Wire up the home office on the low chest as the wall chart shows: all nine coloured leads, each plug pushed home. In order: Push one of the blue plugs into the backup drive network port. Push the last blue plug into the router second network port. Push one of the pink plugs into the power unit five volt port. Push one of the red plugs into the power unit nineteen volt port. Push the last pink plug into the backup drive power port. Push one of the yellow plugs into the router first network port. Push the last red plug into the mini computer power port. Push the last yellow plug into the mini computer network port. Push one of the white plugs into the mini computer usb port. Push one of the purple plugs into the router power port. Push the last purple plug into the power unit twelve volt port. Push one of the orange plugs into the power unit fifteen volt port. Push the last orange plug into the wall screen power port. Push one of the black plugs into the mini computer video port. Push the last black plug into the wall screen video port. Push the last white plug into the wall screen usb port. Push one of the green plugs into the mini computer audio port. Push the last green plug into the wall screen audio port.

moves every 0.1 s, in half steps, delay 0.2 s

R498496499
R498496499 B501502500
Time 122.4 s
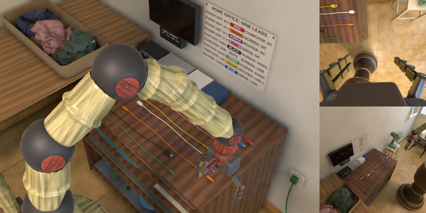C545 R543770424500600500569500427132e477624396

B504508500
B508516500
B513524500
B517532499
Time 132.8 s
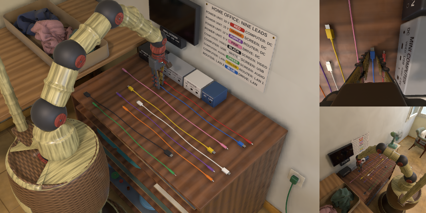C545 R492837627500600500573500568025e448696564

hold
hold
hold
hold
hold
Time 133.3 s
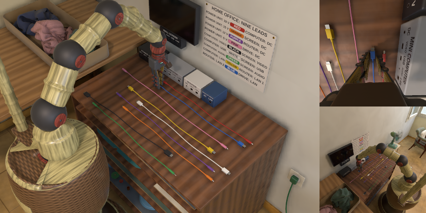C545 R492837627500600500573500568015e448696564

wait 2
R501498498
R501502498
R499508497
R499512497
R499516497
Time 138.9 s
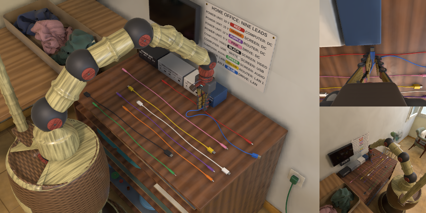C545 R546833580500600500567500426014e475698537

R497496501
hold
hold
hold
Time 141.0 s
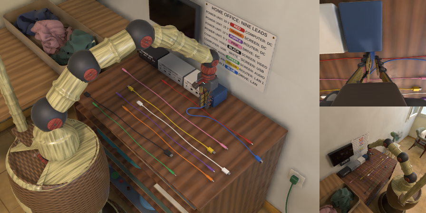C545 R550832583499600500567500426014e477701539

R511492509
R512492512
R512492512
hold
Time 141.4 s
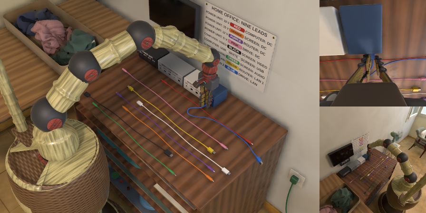C545 R551832584499600499567500426014e478703539

hold
hold
hold
R505494504
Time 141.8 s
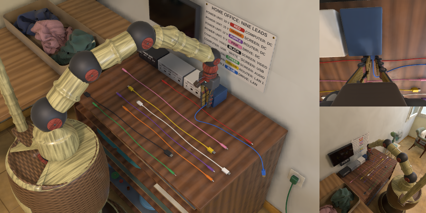C545 R551832585499600499568500426014e478703540

R502494501
R500496500
R499498497501500498500
hold
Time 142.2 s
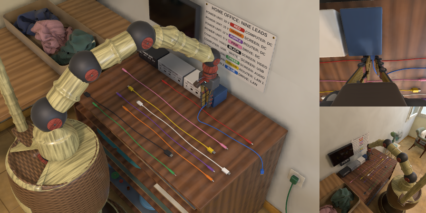C545 R551833585500600500568500426014e477703539

R496498498500500500510
R498496499500500500507
hold
hold
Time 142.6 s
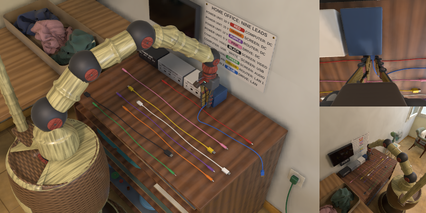C545 R551833585500600500568500426014e477702539

hold
hold
hold
hold
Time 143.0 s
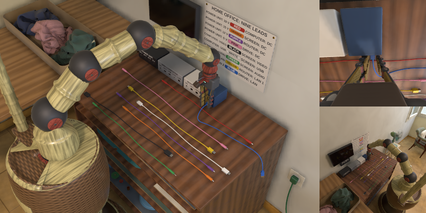C545 R551833585500600500568500426021e477702539

hold
R497480497
R498462495500502500523
R504442484501510498500
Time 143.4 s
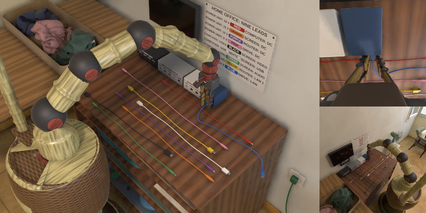C545 R551831584500600500568500426021e477702539

R513440469500522500500
R525454450500536500500
R535478437500546500500
R544494425500554500500
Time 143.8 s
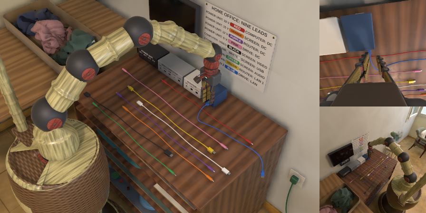C545 R554821579501600500557500418031e476695534

R548494420500560500500
R549492419500562500500
R549490419498562499500
R548490420498560499500
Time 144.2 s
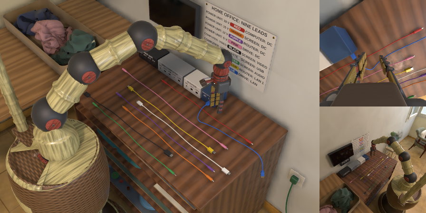C545 R565820561500600501514501401044e480696526

R548492420498560499500
R548492420500560500500
R548492420500562500500
R547492420498562499500
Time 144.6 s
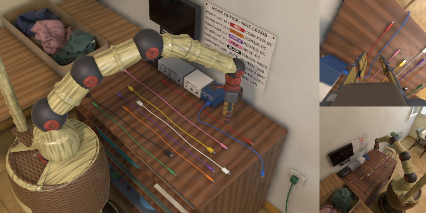C545 R575819545500600501471500404044e486699518

R547492420499560497500
R545498423499550497500
R543506429498538499500
R531512446498522499500
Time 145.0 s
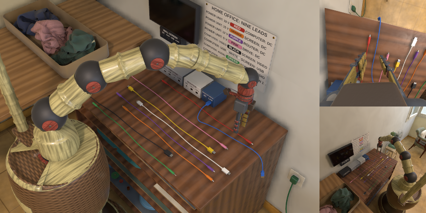C545 R584819530500600500439500421044e491704509

R519512465
R506506485
R500498494
R498494499
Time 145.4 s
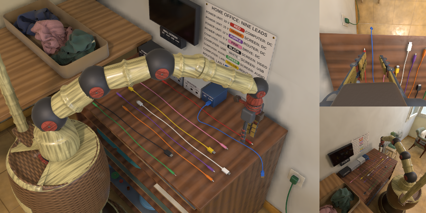C545 R589822522500600500431500427044e494709506

hold
hold
R505506493500500500475
R515516485
R526528474
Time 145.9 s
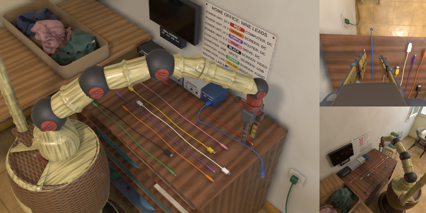C545 R589822522500600500432500427044e495709505

R531534472500498500500
R525536476
R518538482501498498500
R508534490
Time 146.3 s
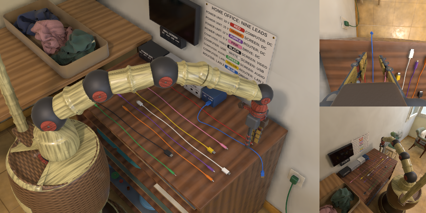C545 R596830516499600500432499426029e499720503

R500532496
R496524500
R497516501
R497506501
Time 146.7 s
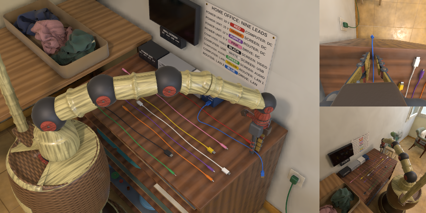C545 R597837515500600500433500426019e501726502

hold
hold
R496500500500500500481
hold
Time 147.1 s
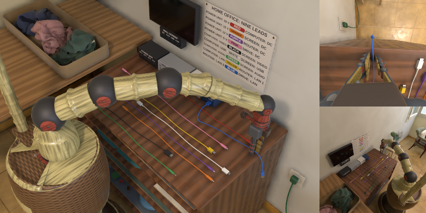C545 R597838515500600500433500426019e501727502

hold
hold
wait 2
R494498498
hold
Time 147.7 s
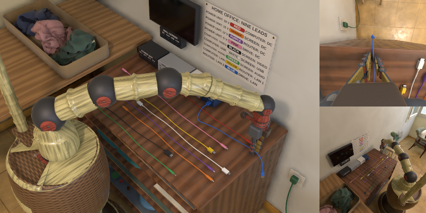C545 R597838515500600500433500426003e501727502

hold
hold
R497492501
R496478500
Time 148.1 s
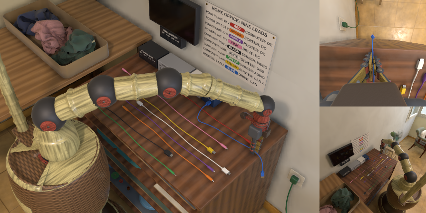C545 R597838515500600500433500426001e501727502

R495460502
R494434504
R491420505
R489410506
